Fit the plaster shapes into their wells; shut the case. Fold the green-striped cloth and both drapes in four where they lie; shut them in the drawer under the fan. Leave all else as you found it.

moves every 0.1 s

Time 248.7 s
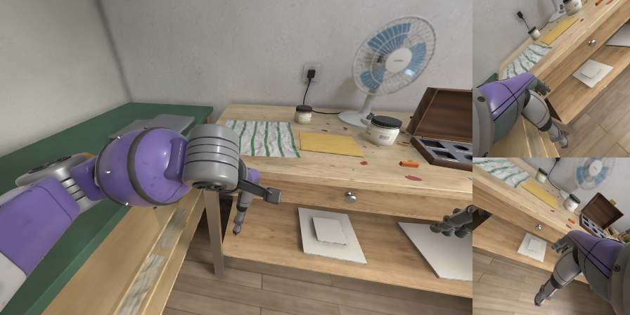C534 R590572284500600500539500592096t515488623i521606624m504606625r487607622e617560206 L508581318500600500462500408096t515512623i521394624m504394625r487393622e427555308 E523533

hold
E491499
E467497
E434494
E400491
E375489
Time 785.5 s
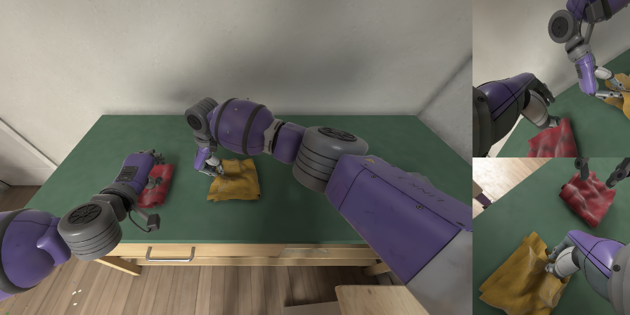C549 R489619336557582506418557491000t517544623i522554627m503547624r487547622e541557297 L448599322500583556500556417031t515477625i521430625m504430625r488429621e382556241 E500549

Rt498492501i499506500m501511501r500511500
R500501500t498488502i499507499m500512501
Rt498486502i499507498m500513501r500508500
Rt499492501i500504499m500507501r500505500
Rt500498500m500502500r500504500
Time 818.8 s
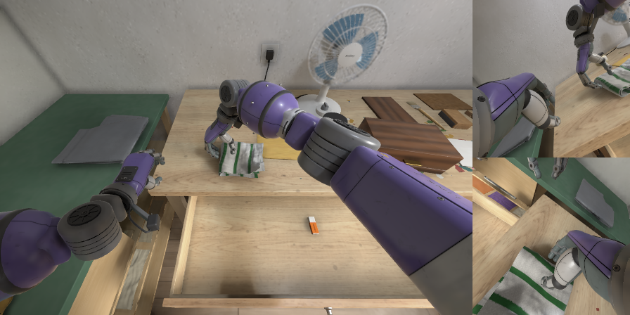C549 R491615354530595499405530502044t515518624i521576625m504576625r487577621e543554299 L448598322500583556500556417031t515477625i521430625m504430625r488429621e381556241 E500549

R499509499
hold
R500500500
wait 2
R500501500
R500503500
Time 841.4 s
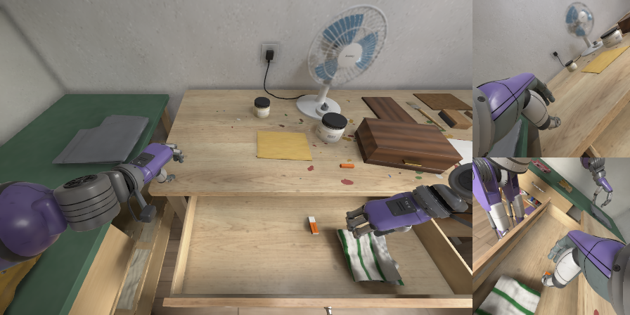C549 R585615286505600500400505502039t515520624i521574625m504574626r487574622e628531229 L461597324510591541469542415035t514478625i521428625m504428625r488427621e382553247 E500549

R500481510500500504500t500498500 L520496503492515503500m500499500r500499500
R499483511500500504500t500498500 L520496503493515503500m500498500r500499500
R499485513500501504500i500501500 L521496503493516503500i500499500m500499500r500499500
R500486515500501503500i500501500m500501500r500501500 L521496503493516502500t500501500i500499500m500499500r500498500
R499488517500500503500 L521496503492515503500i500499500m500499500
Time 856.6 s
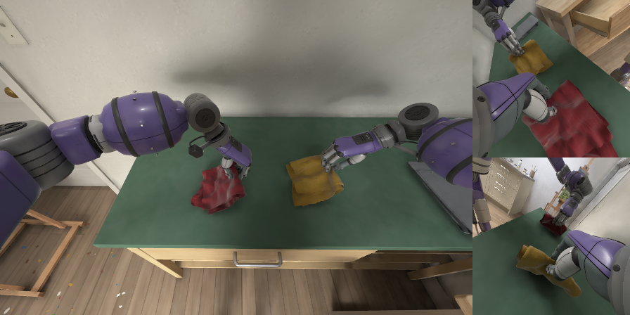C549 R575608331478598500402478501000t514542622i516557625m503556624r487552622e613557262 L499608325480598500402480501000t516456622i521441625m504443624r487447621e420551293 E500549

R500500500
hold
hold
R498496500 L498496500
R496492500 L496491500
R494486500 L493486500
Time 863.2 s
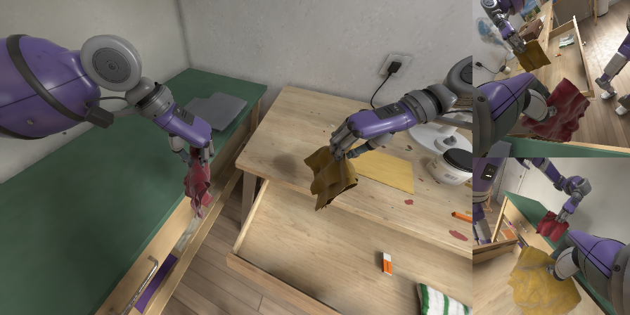C549 R564578316480598500402480501000t515543622i516557625m503556624r487552621e622544252 L477578312485599500401485501000t516456622i521441625m504443624r487447621e397537279 E500549

B500499494
B503498485
B507496470
B510494455
B512491442
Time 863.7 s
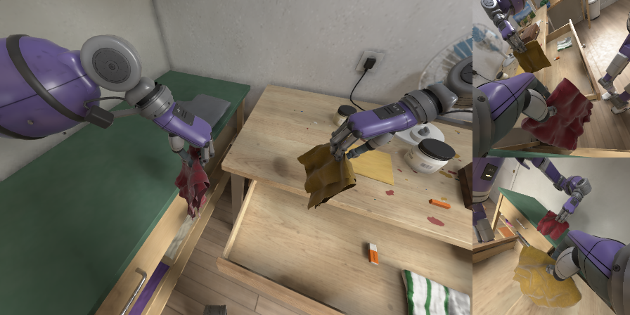C549 R564578316481598500402481501000t515543622i516557625m503556624r487552621e621544253 L477578312485599500401485501000t516456622i521441625m504443624r487447621e396537276 E500549

B514489433
B515489428
B515489428
B514490431
B513491438
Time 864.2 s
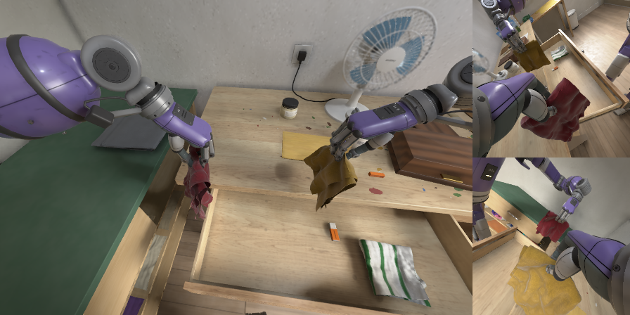C549 R564578316480598500402480501000t515543622i516557625m503556624r487552621e621544253 L477578312485599500401485501000t516456622i521441625m504443624r487447621e395537276 E500549

B511492448
B508494462
B505497478
hold
hold
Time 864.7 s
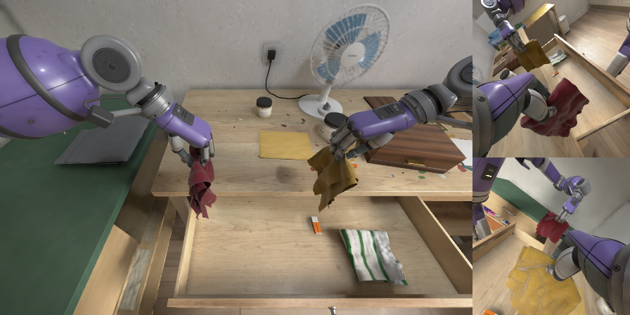C549 R564578316480598500402480501000t515543622i516557625m503556624r487552621e622544251 L477578312485599500401485501000t516456622i521441625m504443624r487447621e397537279 E500549

hold
hold
hold
hold
hold
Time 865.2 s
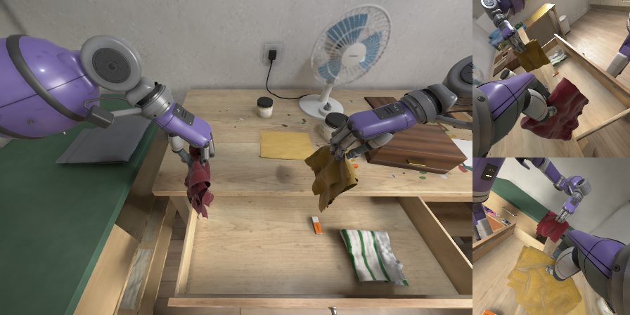C549 R564578316481598500402481501000t515543622i516557625m503556624r487552621e622544251 L477578312485599500401485501000t516456622i521441625m504443624r487447621e397537279 E500549

hold
hold
hold
hold
hold
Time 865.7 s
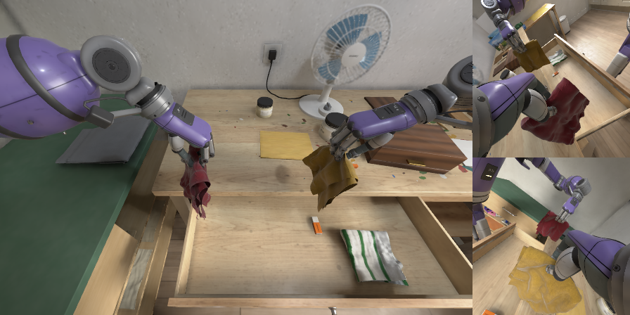C549 R564578316481598500402481501000t515543622i516557625m503556624r487552621e622544251 L477578312485599500401485501000t516456622i521441625m504443624r487447621e397537279 E500549

hold
hold
hold
L500502495
L500504489500500501500
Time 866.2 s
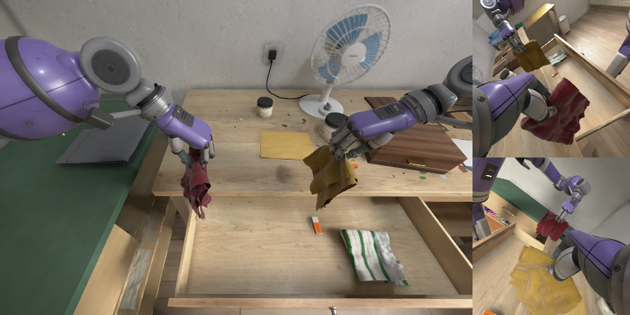C549 R564578316481598500402481501000t515543622i516557625m503556624r487552621e622544251 L477578311485599500401485501000t516456622i521441625m504443624r487447621e397537279 E500549

L499507482500500502500
L499509479500500503500
L500510477500500503500
L500509477500500503500
L499511478500500503500
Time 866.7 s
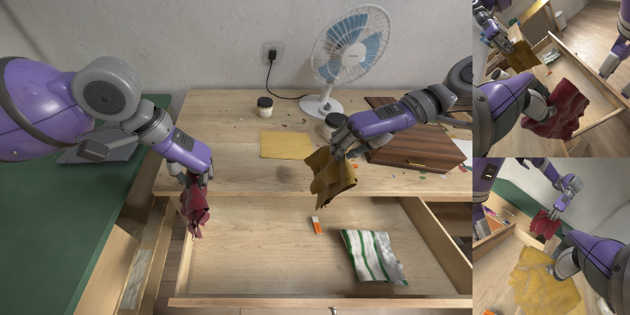C549 R564578316481598500402481501000t515543622i516557625m503556624r487552621e622544251 L476583299480598500402480500000t516456622i521441625m504443624r487447621e394539276 E500549

L499512479499500503500
L500516482499500504500
L500519486500500504500
L500521488500500504500
L499521490500500504500
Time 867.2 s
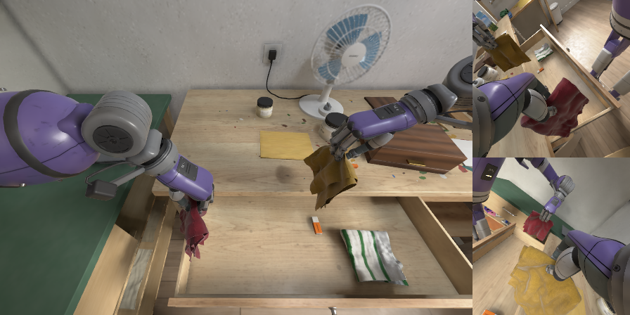C549 R564578316481598500402481501000t515543622i516557625m503556624r487552621e622544251 L476592291473596500404473500000t516456622i521441625m504443624r487447621e394542275 E500549

L499522490500500505500e504506503
L500523489500500505500
L500522490500500504500
L500523490500500504500
L499523493500500505500
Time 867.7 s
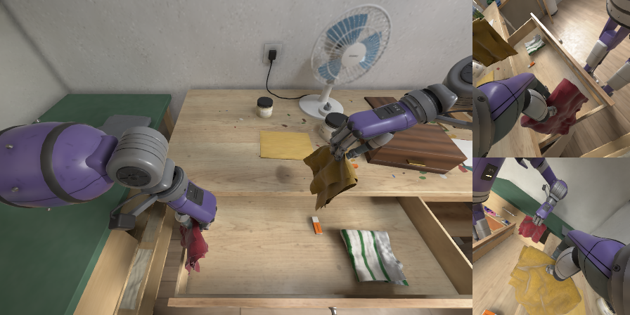C549 R564577316481598500402481501000t515543622i516557625m503556624r487552621e622544251 L475604286465594500406465500000t516456622i521441625m504443624r487447621e396547276 E500549

L499524495500500505500
L500525498500500505500
L500525499500501505500
L500524500500500505500
L501524499500500505500
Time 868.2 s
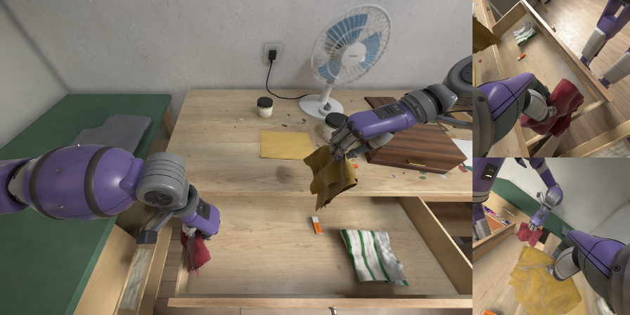C549 R564577316481598500402481501000t515543622i516557625m503556624r487552621e622544251 L475617285456590500410456500000t516456622i521441625m504443624r487447621e401553278 E500549

L505521499500500504500
L511517500501500503500
L517515500500500503500e521510513
L521512500500500502500e524509515
L523510500500500502500e525509513
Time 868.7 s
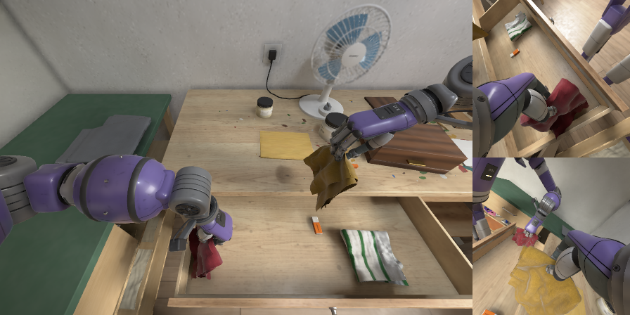C549 R564577316481598500402481501000t515543622i516557625m503556624r487552621e622544251 L482625285451587500413451500000t516456622i521441625m504443624r487447621e410559283 E500549

L523510500500500502500
L523509500
L522510499500500501500
L520508500
L517507500501500501500
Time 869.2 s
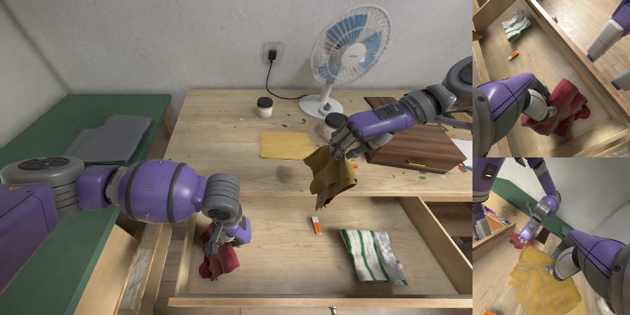C549 R564578316481598500402481501000t515543622i516557625m503556624r487552621e622544251 L493630285449586499414449500000t516456622i521441625m504443624r487447621e423565288 E500549

L513505500
L510504500
hold
hold
hold
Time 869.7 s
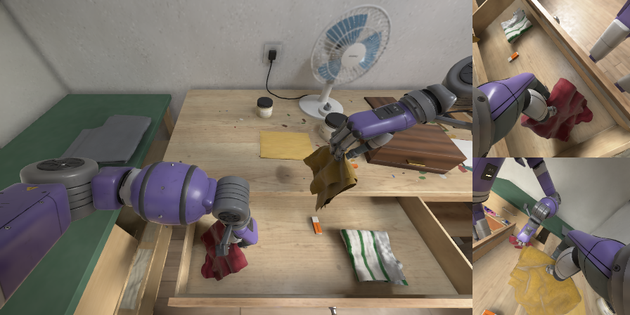C549 R564578316481598500402481501000t515543622i516557625m503556624r487552621e622544251 L497632285449586500414449500000t516456622i521441625m504443624r487447621e428567289 E500549

hold
hold
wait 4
L504501500
L508503500
L511505500500500501500
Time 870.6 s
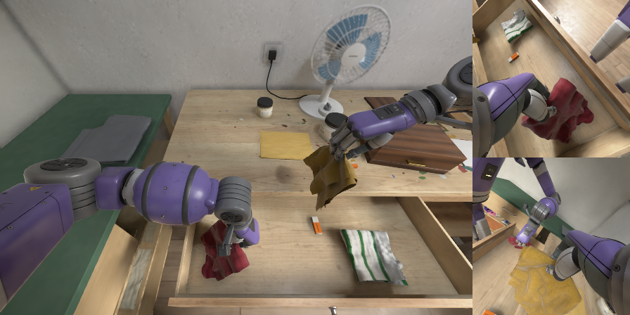C549 R564578316481598500402481501000t515543622i516557625m503556624r487552621e622544251 L498632285449586500414449500000t516456622i521441625m504443624r487447621e429567289 E500549

L514506500
L515506500500501501500
L515507500500501501500
L514508499500500501500
L513509499
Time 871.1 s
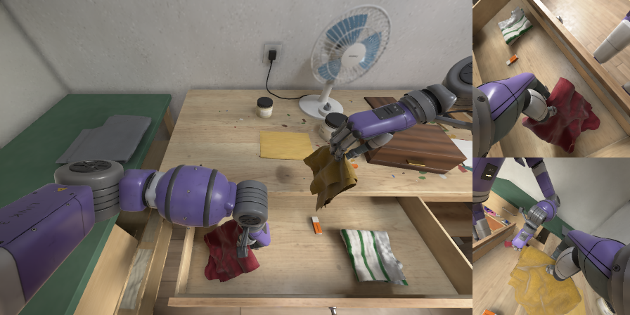C549 R564578316481598500402481501000t515543622i516557625m503556624r487552621e622544251 L506636285447585500415447500000t516456622i521441625m504443624r487447621e438570290 E500549

L512511500500500501500
L511512500
L511512500
L510512500500500501500
L509513500
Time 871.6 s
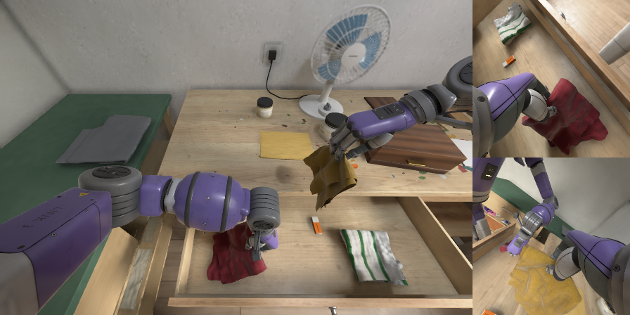C549 R564578316481598500402481501000t515543622i516557625m503556624r487552621e622544251 L512642285445584500416445501000t516456622i521441625m504443624r487447621e445574289 E500549

L508514500
L508515500500500501500
L507515500e512504499
L506515500
L505515500501500501500
